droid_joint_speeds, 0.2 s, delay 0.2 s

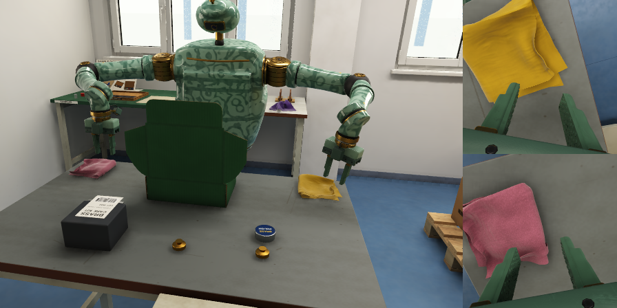R joints 85 75 -85 118 112 -100 74, 420 -359 868, 0 0 -100, 0 100 0, 48. L joints 83 75 -82 91 126 -102 14, 449 460 857, -11 -13 -99, 53 83 -16, 48. Torso joints 264. Base. Camera 1506 299 1296, -93 -16 -34, -18 98 2

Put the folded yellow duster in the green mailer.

[0.00, 0.00, 0.00, 0.00, 0.00, 0.00, 0.00, 0.56, 0.02, 0.11, -0.05, 0.65, -0.35, 0.17, 1.19, 0.57, 0.000, 0.000, 0.000, 0.00]
